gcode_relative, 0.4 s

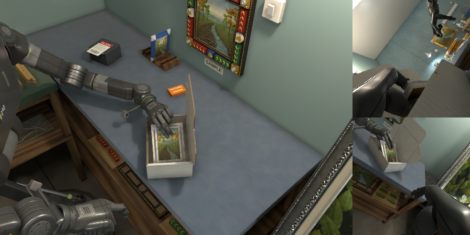R 351 -357 152, 10 4 -99, 90 42 11, 96, tips 15 -12 123, 24 106 124, 6 106 125, -10 40 66, -22 39 59. L 562 0 89, 51 -70 -50, 5 61 -79, 5, tips 16 -32 124, 25 -53 126, 7 -52 125, -10 -43 56, -22 -42 51. Base. Camera 494 -769 928, 9 71 -70, 99 -13 0

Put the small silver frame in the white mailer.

T1 G91 G1 X-0.3 Y0.1 Z0.1
T2 G91 G1 X0.3 Y12.9 Z0.0 A6.8 B0.1 C-0.3 S11.3
T2 M100 (thumb) -0.1 8.6 1.0
T2 M100 (index) 0.7 -6.0 0.3
T2 M100 (middle) 0.2 -5.5 0.5
